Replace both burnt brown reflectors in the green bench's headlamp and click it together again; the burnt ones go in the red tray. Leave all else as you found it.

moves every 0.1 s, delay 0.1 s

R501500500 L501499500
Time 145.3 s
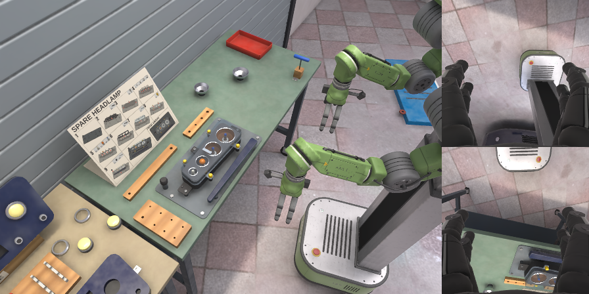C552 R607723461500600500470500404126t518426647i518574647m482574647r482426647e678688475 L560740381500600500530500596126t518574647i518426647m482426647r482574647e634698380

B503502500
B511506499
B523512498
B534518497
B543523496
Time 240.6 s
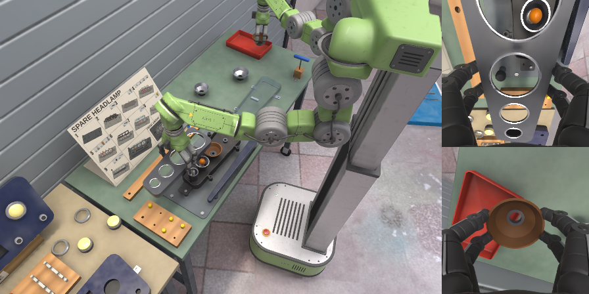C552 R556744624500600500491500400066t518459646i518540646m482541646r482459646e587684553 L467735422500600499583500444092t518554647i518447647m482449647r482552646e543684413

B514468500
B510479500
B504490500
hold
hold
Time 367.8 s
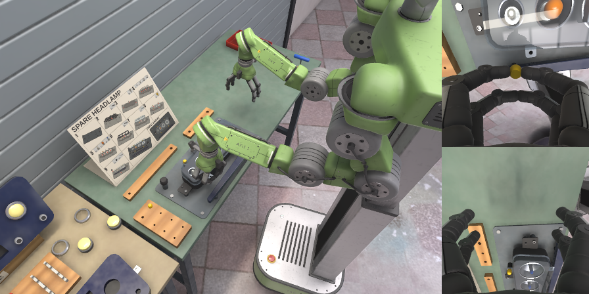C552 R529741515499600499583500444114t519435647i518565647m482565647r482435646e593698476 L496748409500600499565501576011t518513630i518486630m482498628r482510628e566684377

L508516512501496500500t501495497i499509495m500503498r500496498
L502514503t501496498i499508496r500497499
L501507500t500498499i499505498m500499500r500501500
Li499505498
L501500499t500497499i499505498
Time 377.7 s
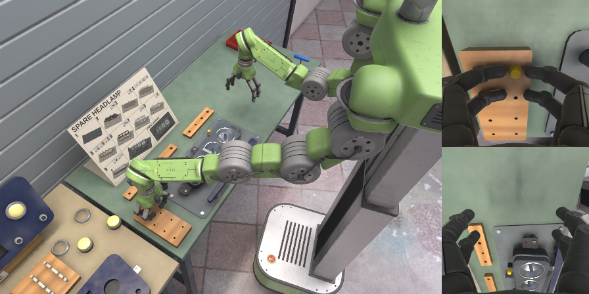C552 R529741515499600500583500444114t519435647i518565647m482565647r482435646e593698476 L443772387500600500557500582020t519517631i518481631m482481630r482519631e516684378

Lt500498500i500505500m500505500r500495500
Lt500497500i500505500m500505500r500495500
Lt500501500i500501500m500505500r500495500
Lm500505500r500495500
Li500499499m500505500r500495500
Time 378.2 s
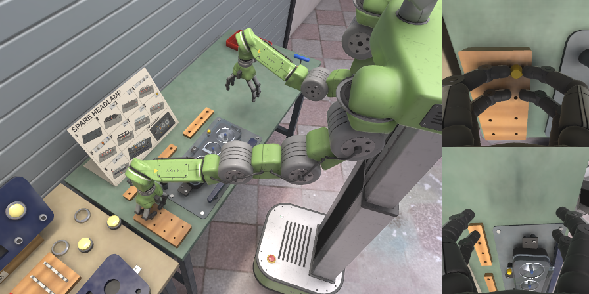C552 R529741515499600500583500444114t519435647i518565647m482565647r482435646e593698476 L443771387500600500557500582014t519516631i518486631m482489631r482511631e516684378

Lm500505500r500495500
Lm500505500r500495500
Lt500496498i500505498m500503498r500497498
Lt500493497i500509496m500506495r500494495
L502498499t500491496i500512494m500509493r500490493
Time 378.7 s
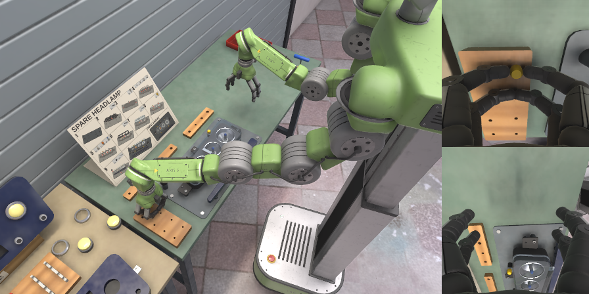C552 R529741515499600500583500444114t519435647i518565647m482565647r482435646e593698476 L443772387500600500557500582013t519515630i518486630m482494630r482506631e516684378

L502493500i500511495e501502500
L502487500m500509495r500491495e503502500
L502480500e503499500
L501474500i500512494e503496500
L502464500
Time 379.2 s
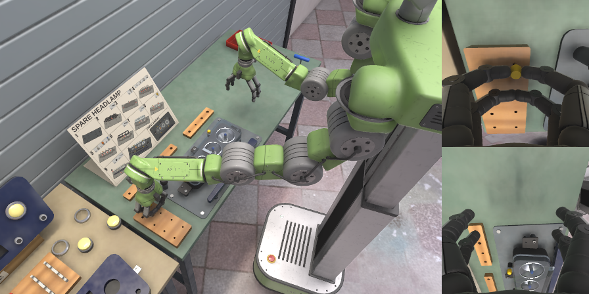C552 R529741515499600499583500444114t519435647i518565647m482565647r482435646e593698476 L443767387500600500557500582011t519514630i518487630m482494629r482506629e518685378

L504456502
L513456509
L524464517
L534478525
L541491531
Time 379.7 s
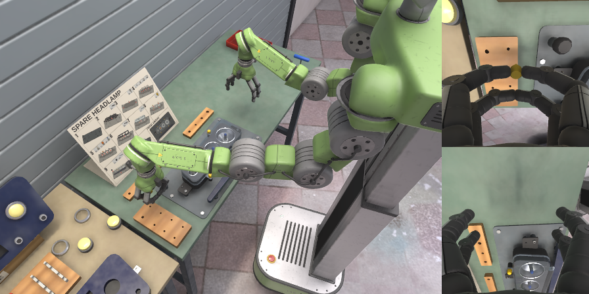C552 R529741515499600500583500444114t519435647i518565647m482565647r482435646e593698476 L448747391499600500557500582011t519514630i518487630m482494629r482506630e525681379

L544498534
L544500534
L544501533
L544501533
L544500533
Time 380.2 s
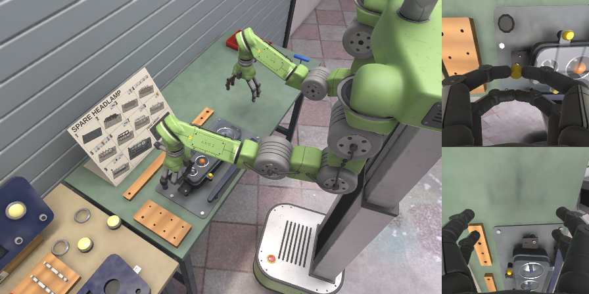C552 R529741515499600499583500444114t519435647i518565647m482565647r482435646e593698476 L470744408499600500557501582011t519514630i518487630m482494629r482506630e544685383

L544500533e526506504
L544501533e523508504
L544501533e521508503
Re499499501 L544500533500499499500e519508503
Re499498500 L544501533e517509503
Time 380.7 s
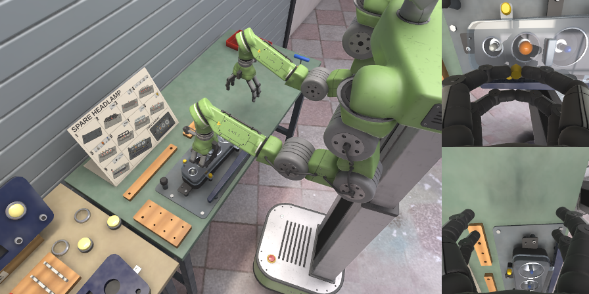C552 R529741515499600499583500444114t519435647i518565647m482565647r482435646e593698476 L493744425499600500557501582011t519514630i518487630m482494629r482506630e559688384

L544500533500500499500
L544500532
L543500532
L541503530
L533510524
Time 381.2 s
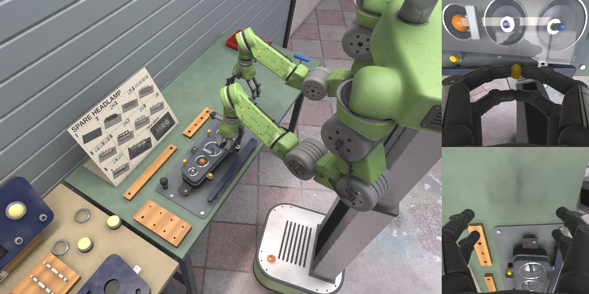C552 R529741515499600499583500444114t519435647i518565647m482565647r482435646e593698476 L516744443499600499556501583011t519514630i518487630m482494629r482506630e568689386

L523518516
L511520507
L503518502
L500511499
hold
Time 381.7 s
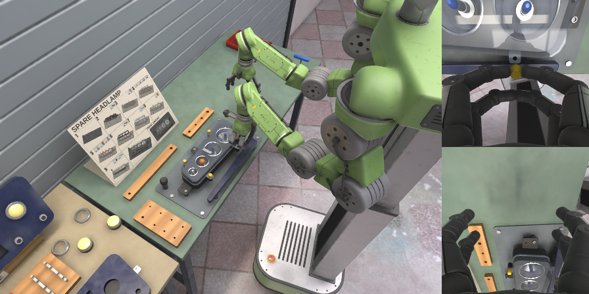C552 R529742515499600499583500444114t519435647i518565647m482565647r482435646e593698476 L526752450500600499556501583011t519514630i518487630m482494629r482506630e570691387

hold
hold
hold
hold
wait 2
L500505498e500496500
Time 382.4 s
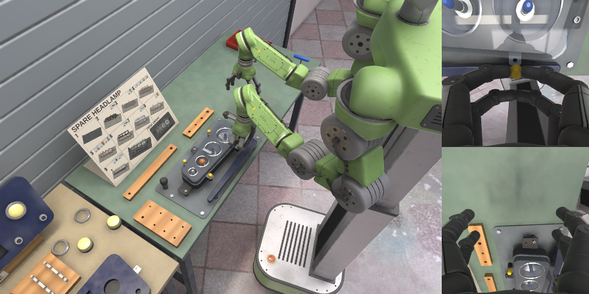C552 R529742515499600499583500444114t519435647i518565647m482565647r482435646e593698476 L526754450500600500556500583011t519514630i518487630m482494629r482506630e570692387

L500510498
L500511498
L501510499
L500508499
L500505500t500494498i500512493
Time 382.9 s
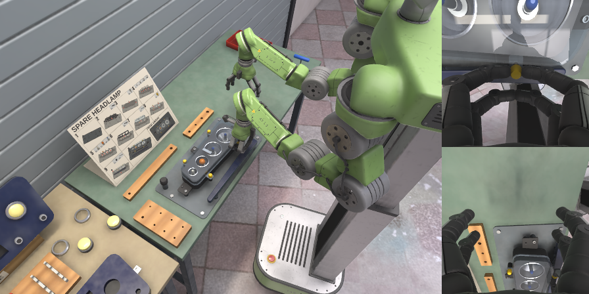C552 R529742515499600499583500444114t519435647i518565647m482565647r482435646e593697476 L526759450500600500556500583011t519514630i518487630m482494629r482506630e570692387

L500503500
L500503500
L500505500
L500507499
hold
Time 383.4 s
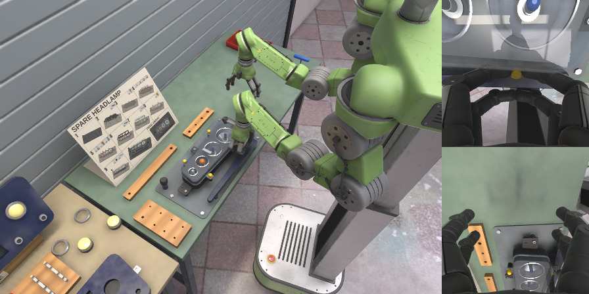C552 R529741515499600499583500444114t519435647i518565647m482565647r482435646e593697476 L525761450500600500556500583011t519514631i518487630m482494629r482506630e569693387

L501501499
hold
hold
Lt500495497i500509495m500507496r500493496
Lt500498499i500503499m500502499r500498499
Lt500501500i500499500m500499500r500501500
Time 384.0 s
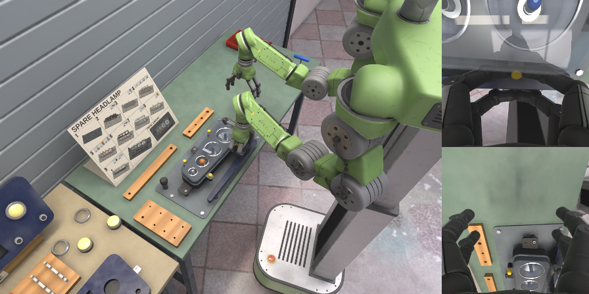C552 R529742515499600499583500444114t519435647i518565647m482565647r482435646e593697476 L525762450500600500556500583011t519514631i518487630m482494629r482506630e569693387

Lt500501500
Lt500502500i500498500m500498500r500502500
Lt500503500i500498500m500498500r500502500
Lt500506500i500494500m500493500r500507500
Lt500506500i500493500m500489500r500511500
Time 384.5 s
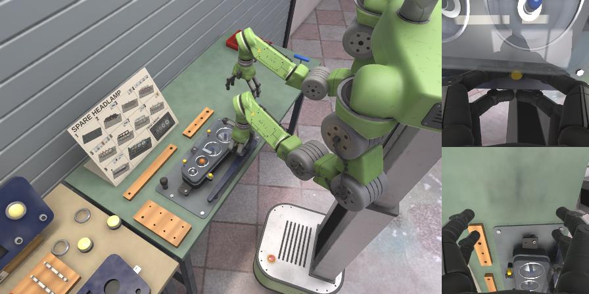C552 R529742515499600499583500444114t519435647i518565647m482565647r482435646e593697476 L525762450500600500556500583017t519517631i518484630m482492630r482509630e569693387

Lt500502500i500496500m500490501
Li500499500r500507501
hold
hold
Lm500499500
L501496499
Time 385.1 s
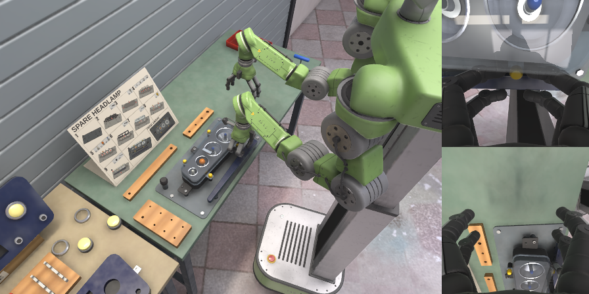C552 R529742515499600499583500444114t519435647i518565647m482565647r482435646e593697476 L525762450500600500556500583025t519520631i518480630m482481631r482520631e569693387

L501492499
L502490499
L502491499
L501494499
hold
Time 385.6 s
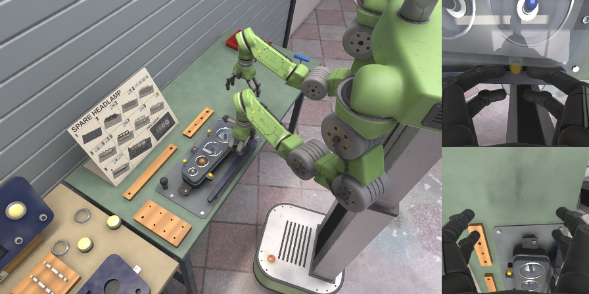C552 R529741515499600499583500444114t519435647i518565647m482565647r482435646e593697476 L526758450500600500556500583025t519520631i518480630m482480631r482520631e570692387

hold
hold
Lt500495500i500505500m500505500r500495500
hold
Lt500495500i500505500m500505500r500495500
Lt500497500i500505500m500505500r500495500
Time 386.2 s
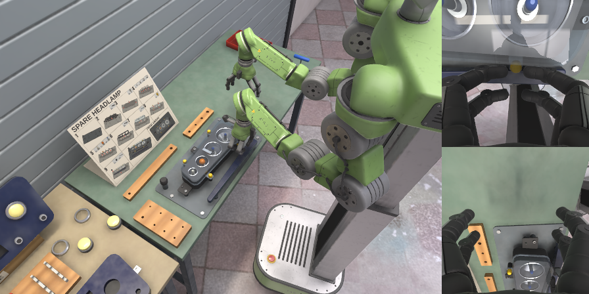C552 R529742515499600499583500444114t519435647i518565647m482565647r482435646e593697476 L526758450500600500556500583016t519516631i518484630m482484631r482516631e570692387

Lt500497500i500505500m500505500r500495500
Lt500497500i500505500m500505500r500495500
Lt500496500i500505500m500505500r500495500
Lt500496500i500505500m500505500r500495500
Lt500496500i500505500m500505500r500495500
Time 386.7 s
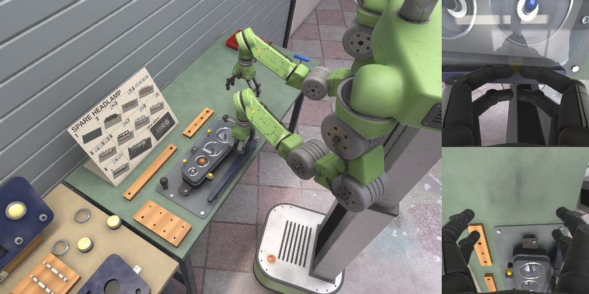C552 R529742515499600499583500444114t519435647i518565647m482565647r482435646e593697476 L526758450500600500556500583005t519511631i518491630m482491631r482509631e570692387

Lt500496500i500505500m500504500r500496500
L501501499t500496500
L501504499t500499499i500501499m500502498r500497498
L501507499t500498498i500504498m500505497r500495497
L502511499t500497498i500506497m500507496r500493496
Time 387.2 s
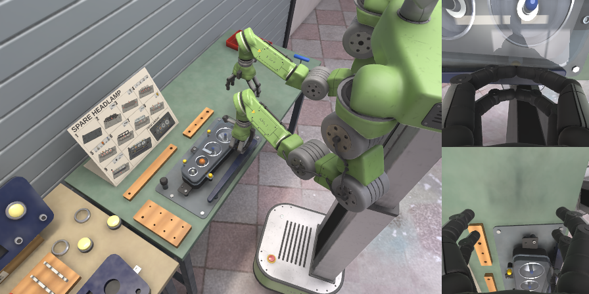C552 R529741515499600499583500444114t519435647i518565647m482565647r482435646e593697476 L526759450500600500556500583000t519507630i518494631m482493631r482506631e570692387

L502514498t500495497i500509495m500510494r500490494
L502519497t500494497i500511495m500512493r500488493
L502521496
L502522496t500495500i500510498
L502523496
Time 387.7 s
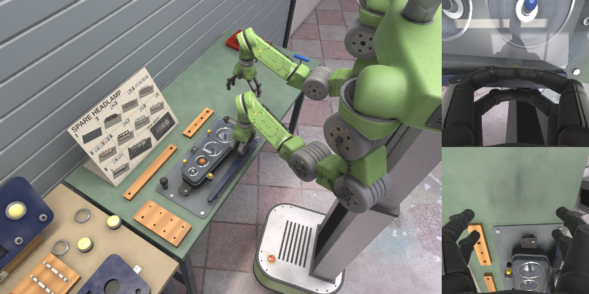C552 R530741514499600500583501444114t519435647i518565647m482565647r482435646e593697476 L526761451497600502556500583000t519506626i518495626m482494631r482506631e570693387

hold
L502519495
L502513496
L501507496
L501503497
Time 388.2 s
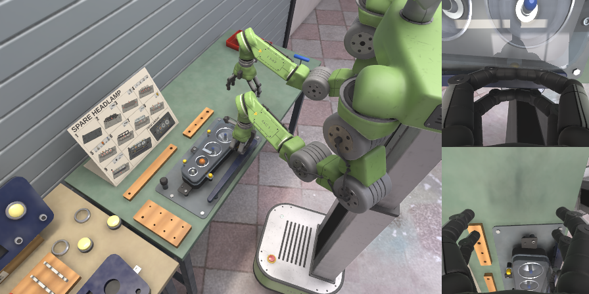C552 R529741515499600500583500444114t519435647i518565647m482565647r482435646e593697476 L526760451498600501556500583000t519506627i518495627m482494631r482506631e570693386

L501501497
Lt500494499
hold
hold
L501497498t500497499i500506497m500508495r500492495e499492501
